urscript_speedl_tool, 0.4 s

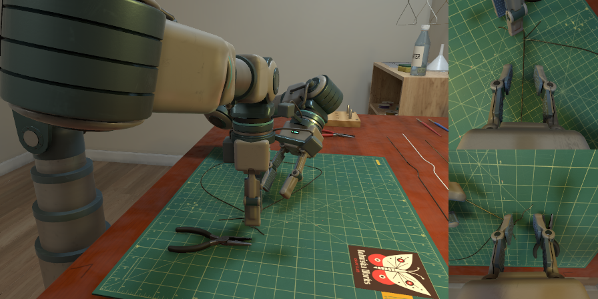R 45 287 522, 2 100 0, -17 0 -99, 33. L 97 285 616, -49 72 -50, -71 1 70, 36. Camera 325, -1 32 95, 100 2 0

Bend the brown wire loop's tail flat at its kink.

speedl(in_tool([-0.043, 0.002, -0.131, 0.01, 0.58, 0.00]), a=5) # right
rq_move(118) # right
speedl(in_tool([0.062, 0.003, -0.137, 0.01, 0.00, 0.00]), a=5) # left
rq_move(91) # left
